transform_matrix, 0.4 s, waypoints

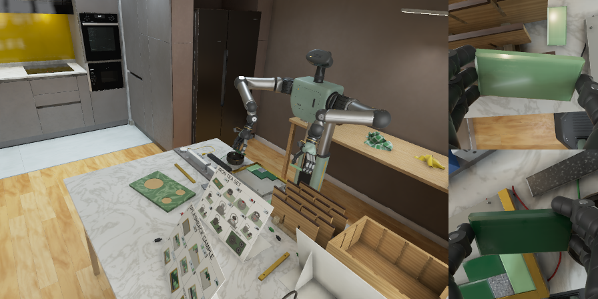R 564 -154 157, 45 7 -89, -29 -93 -22, 98, tips 0 -59 145, 23 36 146, 0 56 146, -23 56 147. L 517 323 263, 47 10 -88, -18 -96 -20, 98, tips 0 63 145, 23 -53 146, 0 -53 146, -23 -53 147. Base. Camera 1723 1135 1080, -55 -69 -47, -80 59 7
right matrix: 0.841 -0.293 0.455 0.564 -0.361 -0.930 0.069 -0.154 0.403 -0.222 -0.888 0.157; gripper: 0.098; thumb: 0.000 -0.059 0.145; index: 0.023 0.036 0.146; middle: 0.000 0.056 0.146; ring: -0.023 0.056 0.147
left matrix: 0.865 -0.177 0.470 0.517 -0.249 -0.964 0.095 0.323 0.437 -0.200 -0.877 0.263; gripper: 0.098; thumb: 0.000 0.063 0.145; index: 0.023 -0.053 0.146; middle: 0.000 -0.053 0.146; ring: -0.023 -0.053 0.147
base: 0.000 0.000 0.000

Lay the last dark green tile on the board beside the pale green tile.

right matrix: 0.961 0.040 0.274 0.617 0.011 -0.994 0.108 -0.029 0.277 -0.101 -0.956 0.111; gripper: 0.083; thumb: 0.000 -0.038 0.145; index: 0.023 0.035 0.146; middle: 0.000 0.036 0.146; ring: -0.023 0.042 0.148
left matrix: 0.864 -0.177 0.471 0.518 -0.249 -0.964 0.095 0.324 0.438 -0.199 -0.877 0.263; gripper: 0.083; thumb: 0.000 0.040 0.146; index: 0.023 -0.040 0.147; middle: 0.000 -0.041 0.147; ring: -0.023 -0.040 0.147
